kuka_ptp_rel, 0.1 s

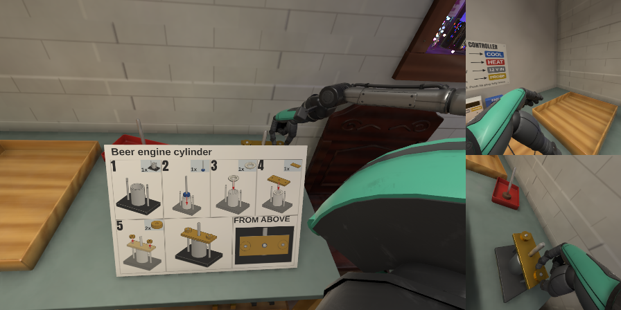R joints 61 107 -76 102 100 -33 -7, 404 -546 143, -1 0 -100, 100 0 -1, 4, tips 3 34 124, 27 61 126, 7 45 70, -10 41 63, -21 39 57. L joints -9 10 12 137 20 -50 36, 485 249 204, 61 -41 -67, -78 -48 -41, 96, tips 15 12 123, 21 -106 124, 4 -106 125, -13 -107 122, -28 -104 102. Torso joints 272. Base. Head -41 37. Camera 107 -57 555, 54 -53 -66, -65 -75 6

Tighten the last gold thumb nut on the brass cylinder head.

R: GRIP(0.0)
R: SET_index({index_x -2.1, index_y 0.9, index_z 0.1})
